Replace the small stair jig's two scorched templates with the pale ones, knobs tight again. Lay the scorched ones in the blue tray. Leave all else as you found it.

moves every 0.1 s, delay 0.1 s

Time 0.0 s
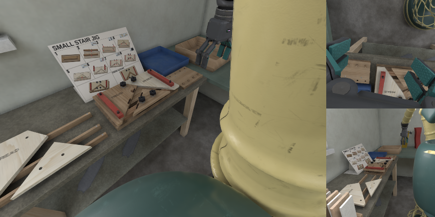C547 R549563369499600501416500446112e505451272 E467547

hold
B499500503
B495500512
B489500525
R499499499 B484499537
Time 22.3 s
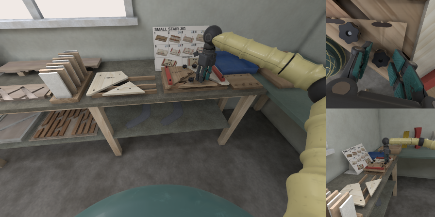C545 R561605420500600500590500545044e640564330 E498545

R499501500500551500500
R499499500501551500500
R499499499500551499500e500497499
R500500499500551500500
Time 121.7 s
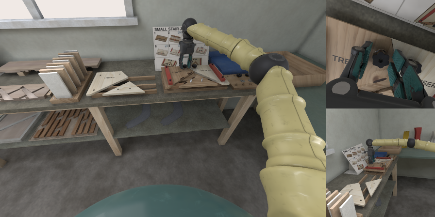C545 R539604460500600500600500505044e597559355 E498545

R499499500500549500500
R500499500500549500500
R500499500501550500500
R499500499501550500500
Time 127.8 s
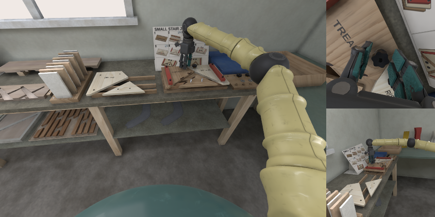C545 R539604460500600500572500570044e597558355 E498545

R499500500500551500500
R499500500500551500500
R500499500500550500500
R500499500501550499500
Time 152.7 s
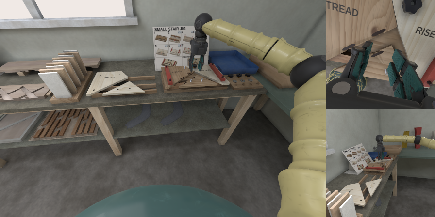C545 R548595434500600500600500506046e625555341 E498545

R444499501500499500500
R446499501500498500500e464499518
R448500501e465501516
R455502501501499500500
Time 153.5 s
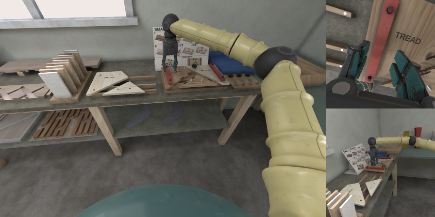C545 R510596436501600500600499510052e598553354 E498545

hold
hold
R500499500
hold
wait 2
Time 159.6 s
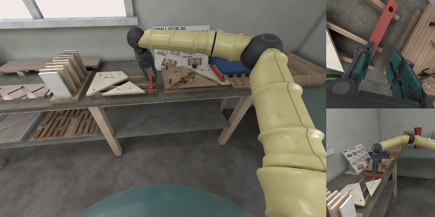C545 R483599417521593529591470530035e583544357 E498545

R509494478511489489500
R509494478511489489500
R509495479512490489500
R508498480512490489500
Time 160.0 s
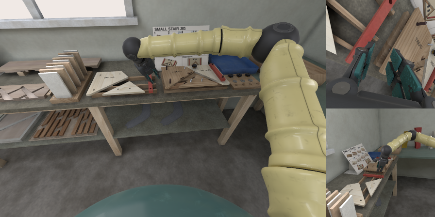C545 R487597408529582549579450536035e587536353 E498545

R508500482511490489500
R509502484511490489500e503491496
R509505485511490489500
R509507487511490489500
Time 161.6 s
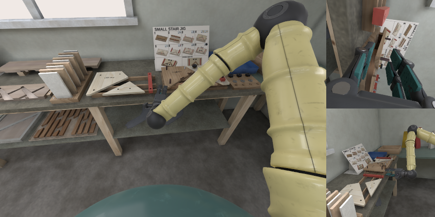C545 R500612394510508599508401508036e580523350 E498545

R501504499506495494500
R501502499503497496500
hold
hold
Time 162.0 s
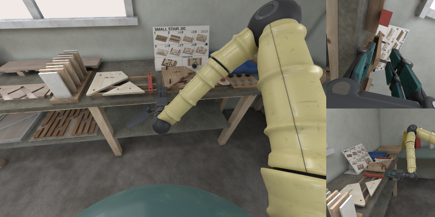C545 R501613393503500600500400500032e576522350 E498545

hold
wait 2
R501500507500500500490
R503501514500500500487
R503502518
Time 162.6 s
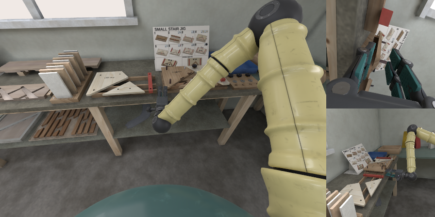C545 R501613395503500600500400500029e576522350 E498545

R501501519
R499500520
R499499521
R499500518
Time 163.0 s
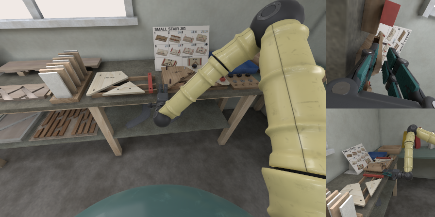C545 R501614404504500600500400500019e578523350 E498545

R499500513
R498500508
R499499506501500500487
R499499505
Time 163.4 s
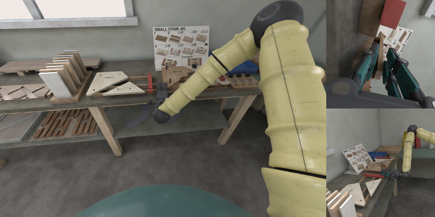C545 R501614408504501600500400501019e578523350 E498545

R500500500
hold
hold
hold
R500497500501500500500
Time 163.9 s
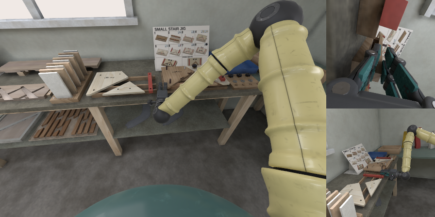C545 R501614409504500600500400500011e578523350 E498545

R500492499502500501500
R500486499
R500481500
R500479500503500498500
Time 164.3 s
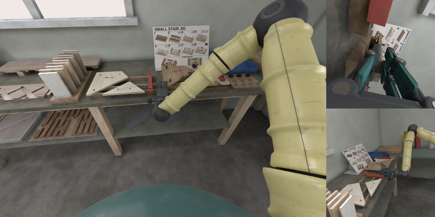C545 R501610409504500600501400500011e579522349 E498545

R500480500
R499484500
R499488500
R500493500
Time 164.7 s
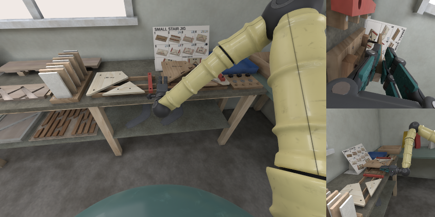C545 R501603409504498600500400498011e580516346 E498545

hold
R500499500
R499499500502500499500
R500498500
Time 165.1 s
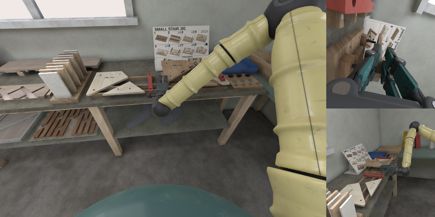C545 R501602409504498600500400498011e581515346 E498545

R506492500
R514484501
R522477502
R528474504
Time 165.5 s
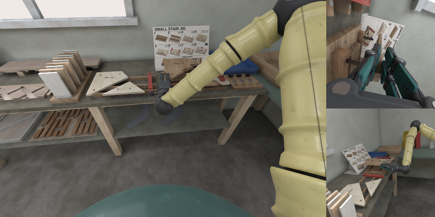C545 R505597409504498600500400498011e584513343 E498545

R534476505
R538481506501500499500
R543487507501499499500
R549493509501499499500
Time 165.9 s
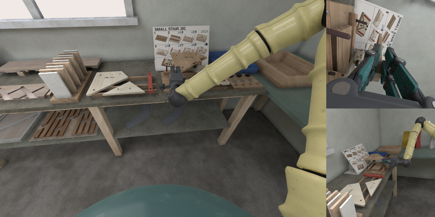C545 R520588411502498600500400498011e599505334 E498545

R552497509500499499500
R553498509
R553499509500500499500
R552499510500499499500
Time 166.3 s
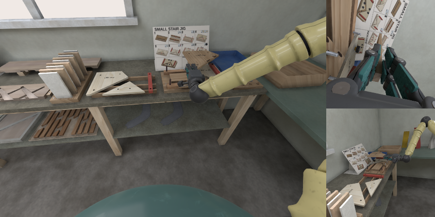C545 R543587415500500600500400500011e619505321 E498545

R552498510
R553498509500500498500
R552499509500499498500
R552499509
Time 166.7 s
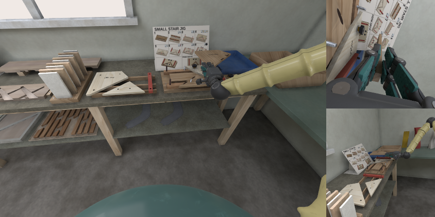C545 R565587419497502600499400502011e637508307 E498545

R553499509500500499500
R552498509500499499500
R551498510501499499500
R549500512500500499500
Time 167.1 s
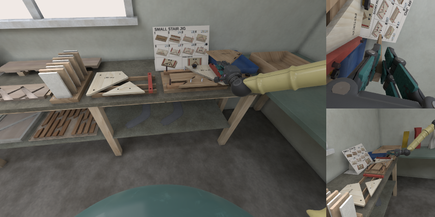C545 R588587424494503600499400503011e652514293 E498545

R544501516499500499500
R537500520499500498500
R530503526498500498500
R524506531498500498500
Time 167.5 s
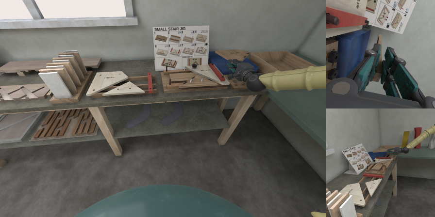C545 R606588432493507599499400507012e660520285 E498545

R517507537497500498500
R510508541496500498500
R503508546496501497500
R499509549496501497500
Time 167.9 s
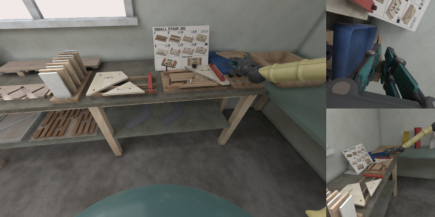C545 R613592448492515599497401515011e656521293 E498545

R497510550496501497500
R498510547496501498500
R497511537497500498500
R497513526499500498500
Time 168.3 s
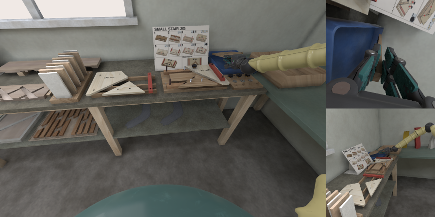C545 R614597469492524597495403524011e644522311 E498545

R498516516500501498500
R497517509
R497515504
R499512501499499500515
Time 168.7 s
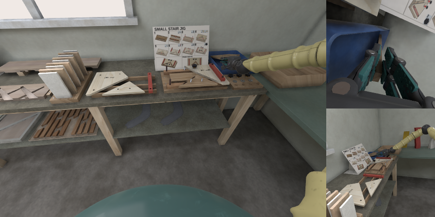C545 R613604476493526596494404526011e639527319 E498545

R499507499496499500505
R498503498493500498507
R498501498488500497500
R498500498484500496505
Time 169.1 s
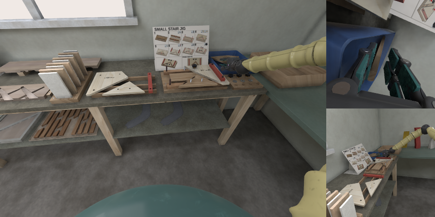C545 R613608476493534594493406534027e637526321 E498545

R499500497482500495500
R499501497481501495509
R499503496481501495500
R499504496481501495504
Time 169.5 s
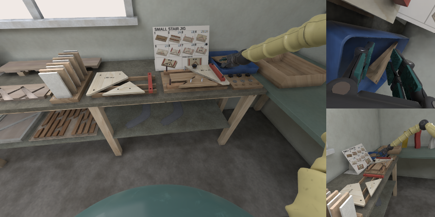C545 R613609475495558582487419557036e621512326 E498545

R500506496480501494500
R499506496480501494503
R498507497480500495500
R499508498481500495503e470511519
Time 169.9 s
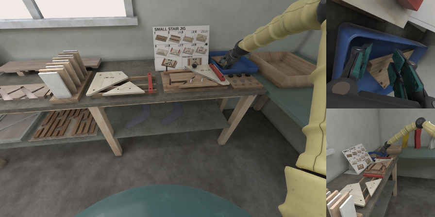C545 R613612473500579562482439577043e602507333 E498545

R500508499483501495500e474514519
R499507499485501496500
R498505500488500497500
R499504500491500497500
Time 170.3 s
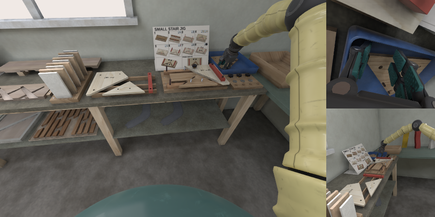C545 R613615473504591541480460589047e592512341 E498545

R499503499493500498500
R499502499495500499500
R499501499496500499500
R499502500496500499500
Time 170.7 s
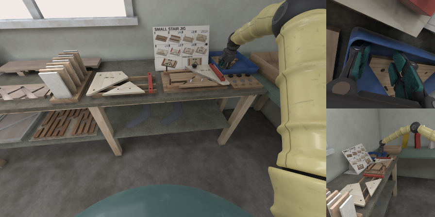C545 R613616472506594532479469593047e588517345 E498545

hold
hold
R500499499
hold
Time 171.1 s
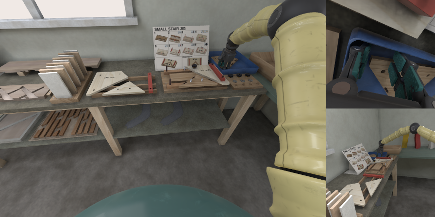C545 R613617473507595530479472594047e587518346 E498545

R499498499
R499490497503500500500
R498480494506500501500
R497467490509500502500
R497462487511500503500
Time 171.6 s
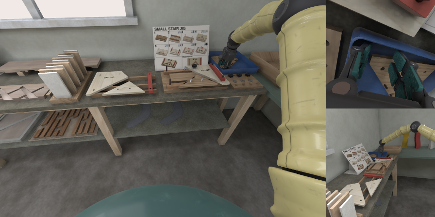C545 R612613471507594534479468592047e587513343 E498545

R496465481512500503500
R496472474514500504500
R495480464516499504500
R495487456517499505500
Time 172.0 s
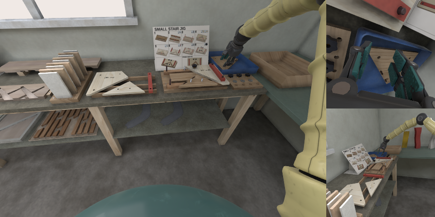C545 R611599463503586551481450585047e593495328 E498545

R491492452517499505500
R488495452517499505500
R483497453517500505500
R480497454518500505500e536493461
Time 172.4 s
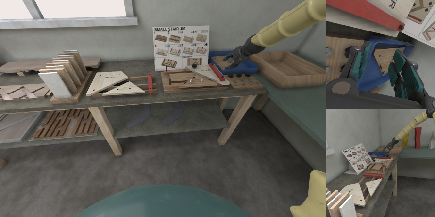C545 R607594443498570572484429568047e606481307 E498545

R477498455518499505500e536499466
R475500455518499505500e535505472
R473503458517499505500
R470506462516499504497
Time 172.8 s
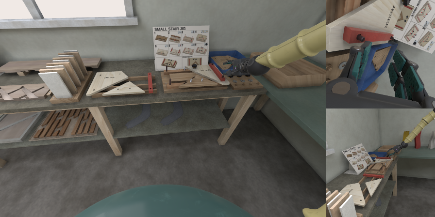C545 R597593423494547588489412547047e620480292 E498545

R468509467515499504500
R466514471515499504496
R464518477514499504500
R461523481513499503496e503532540
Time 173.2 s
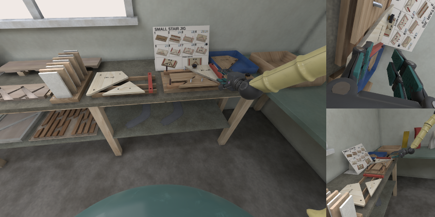C545 R584597408491525596494403525040e631487292 E498545

R460526486511499503500e493534548
R459527489510499503497
R465525492509500502500
R472521494507500501500
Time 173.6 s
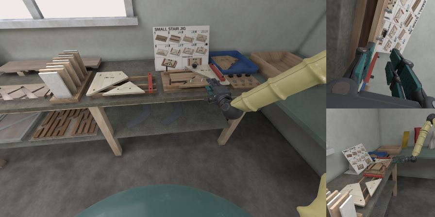C545 R567606400490509599498400508033e629501310 E498545

R479515496505499501500
R486509498503499501500
R493505499
hold
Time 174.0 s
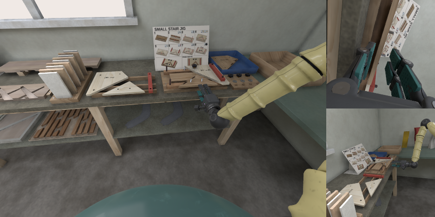C545 R558613398490501600500400501033e625511322 E498545

hold
hold
R500500501501500500500
hold
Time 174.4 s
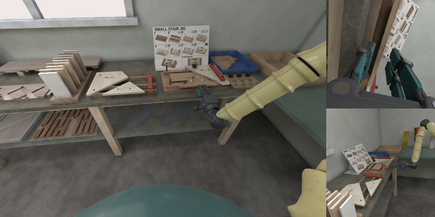C545 R557613398490500599500400500033e625512323 E498545

R499500504500500500490
R498499510
R498499516500500500487
R498500519
